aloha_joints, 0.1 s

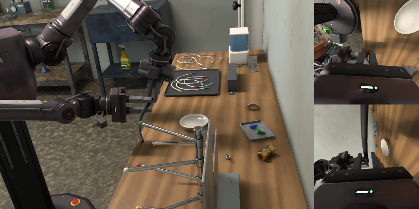R joints 88 -18 -113 77 12 -36 16, 447 403 135, 50 86 -12, -18 -4 -98, 28. L joints -15 136 -6 96 -50 59 66, 433 430 146, -6 -31 -95, 79 57 -23, 13. Torso joints 601. Camera 1297 -63 612, -77 45 -44, 55 83 -11
[-0.266, 2.382, -0.111, 1.675, -0.865, 1.028, 1.151, 0.11, 1.532, -0.310, -1.972, 1.350, 0.211, -0.623, 0.275, 0.25, 0.601]

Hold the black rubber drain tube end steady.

[-0.265, 2.382, -0.111, 1.675, -0.865, 1.029, 1.151, 0.00, 1.531, -0.312, -1.968, 1.350, 0.204, -0.626, 0.277, 0.02, 0.601]
